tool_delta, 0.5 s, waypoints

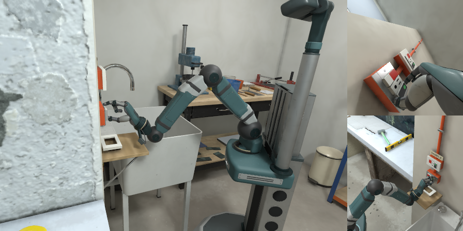R -258 288 841, -99 -2 -16, 3 -100 -2, 25, tips 15 20 124, 15 74 125, 7 45 63. Base. Camera 437, 2 33 94, 100 -6 0

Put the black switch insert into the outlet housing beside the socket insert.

R500500501500500500510t500491500i500508500m500499503 B500500500
